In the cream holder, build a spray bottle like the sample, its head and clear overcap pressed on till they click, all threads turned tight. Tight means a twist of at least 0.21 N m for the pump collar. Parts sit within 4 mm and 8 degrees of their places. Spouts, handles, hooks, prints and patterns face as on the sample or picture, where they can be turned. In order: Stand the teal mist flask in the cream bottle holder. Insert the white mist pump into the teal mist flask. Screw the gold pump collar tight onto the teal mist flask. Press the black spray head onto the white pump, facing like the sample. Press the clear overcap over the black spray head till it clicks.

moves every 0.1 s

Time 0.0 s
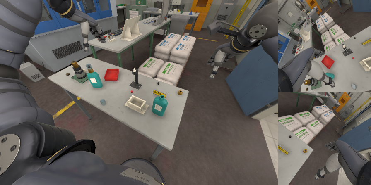C549 R583561335500600500542500591096t515488623i521606624m504606625r487607622l472604602e618549256 L450544362500600499459500409096t515512623i521394624m504394625r487393622l472396602e387546307

hold
hold
Li501500500r500511501l500502501
Li502500500m501500500r500542494l502524507
Li502500500m502500500r502563467l506554496
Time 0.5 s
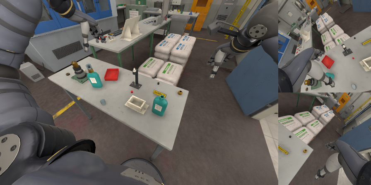C549 R583561335500600500542500591096t515488623i521606624m504606625r487607622l472604602e618549256 L450544362500600499459500409096t515512623i522395624m505394625r487424620l473412608e387546307

Lr503550448l507560468
Ll505537455
Ll501510465
Ll500500486
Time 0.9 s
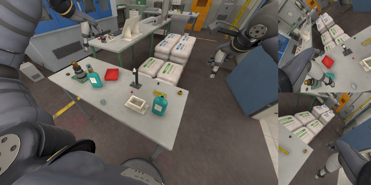C549 R583561335500600500542500591096t515488623i521606624m504606625r487607622l472604602e618549256 L450544362500600499459500409096t515512623i523394624m506394625r490461571l478461564e387546307

Lt500499500i501502501m500501500r500499495l500499494
L505502498500501500500t500491501i500512501m500509500
L512505494500503500500t500489501i500514501m500512500
L522509489500505500500t500486501i500511500m500512500
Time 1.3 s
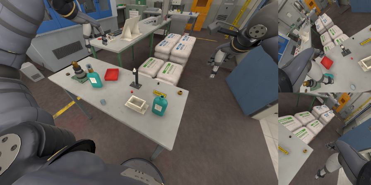C549 R583561335500600500542500591096t515488623i521606624m504606625r487607622l472604602e618549256 L453545361500600499456500410082t515502624i523408626m506404625r490460566l479461560e387546307

L531513485500507500500t500488500i500510500m500512500
L537516483500508500500t500487500i500511500m500512500
L541518481500509500500t500487500i500511500m500512500
L543519480500509500500t500498500i500499500m501500500
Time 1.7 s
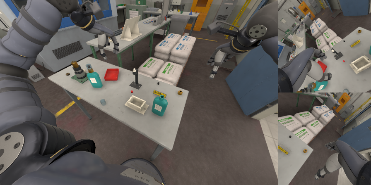C549 R583561335500600500542500591096t515488623i521606624m504606625r487607622l472604602e618549256 L470553353500600500445500416053t515487624i523420626m506418625r490460566l479461560e390547311

L544519479500510500500t501487499i500505500m500506499r500500498l500500499
L543519479500510500500t500498500m500505500r499500500l501500500e515500515
L543519480500510499500t500497500i500505500m500505500r500500501e519499516
L543519480500510499500t500493499i500504499m500503499r500500501e522501518
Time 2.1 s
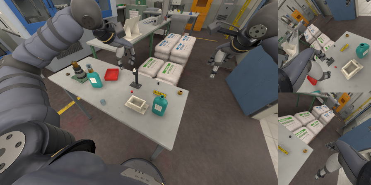C549 R583561335500600500542500591096t515488623i521606624m504606625r487607622l472604602e618549256 L488561343500600500433500425045t515483624i523423626m506422625r490460566l479461560e398547318

L542520480500509499500t501477495i499511498m500510498r500500497l500500498e525504519
L542522480500509500500t500502500i501500500m500501500r500500499l499500500e527503519
L542523480500510500500m500498501r500500501
L541524481500510500500i501494501l500500501
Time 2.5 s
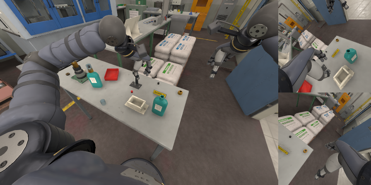C549 R583561335500600500542500591096t515488623i521606624m504606625r487607622l472604602e618549256 L506570334500600500423500436040t515480624i524425625m506424625r490460566l478461559e410548326

L540526481500510499500r500500501
L538526481500509499500
L536525482500509499500
L531523485500508500500
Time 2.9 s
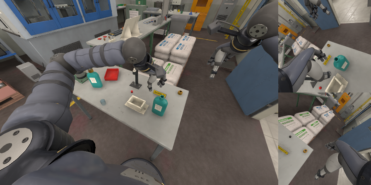C549 R583561335500600500542500591096t515488623i521606624m504606625r487607622l472604602e618549256 L523582326500600500415500447044t515483624i524424626m506424625r490460566l478461560e424553332

L525520488500507500500
L519514491500505499500
L513510494500503499500
L507506496500502500500
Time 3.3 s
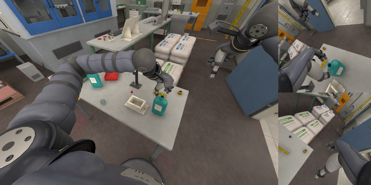C549 R583561335500600500542500591096t515488623i521606624m504606625r487607622l472604602e618549256 L530588323500600500412500453044t515483624i524424626m506424625r490460566l478461560e432557334

L504503498
L502501499
hold
hold
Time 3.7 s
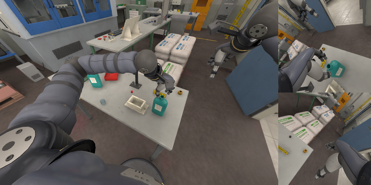C549 R583561335500600500542500591096t515488623i521606624m504606625r487607622l472604602e618549256 L531588322500600500412500453044t515483624i524424626m506424625r490460566l478461560e433557335

L499506500
L499512500
L500515500
L500515500t500496500i500504500m500504500e497504499
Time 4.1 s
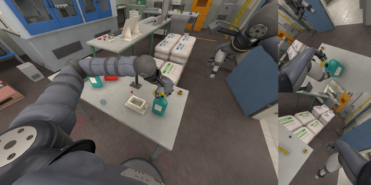C549 R583561335500600500542500591096t515488623i521606624m504606625r487607622l472604602e618549256 L531593322500600500412500453044t515483624i524424626m506424625r490460566l478461560e433560334

L500512500t500494500i499503500m500502500r500500499
L500508500t500497500i500503500m500502500r500500499
Lt500494499i500504499m500503499
Lt501487497i499508498m500507498r500500498l501500497
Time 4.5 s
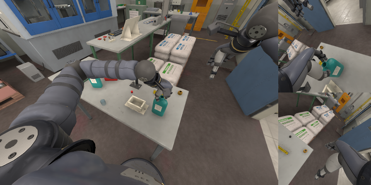C549 R583561335500600500542500591096t515488623i521606624m504606625r487607622l472604602e618549256 L531597322500600500412500453032t516476624i524429625m506428624r490460565l478461559e432561334

Lt500499500i500501500m500501500r500500501l501500500
Lt500496500i500503500m500502500r500500499l500500499
Lt499500502i501504501m500504502r500500501l500500502
Lt499494501i500509500m500510501l500500501
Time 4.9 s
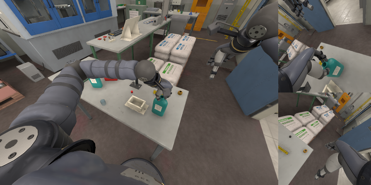C549 R583561335500600500542500591096t515488623i521606624m504606625r487607622l472604602e618549256 L531597322500600500412500453022t515471624i524435625m506433625r490460565l479461559e432561334

Lt500497500i500502500m500502500
Lt501487496i499506498m500505497r500499498l500500498
Lt502479492i498508497m500508496r500500497l501500497
Lt502481493i498510497r500500497
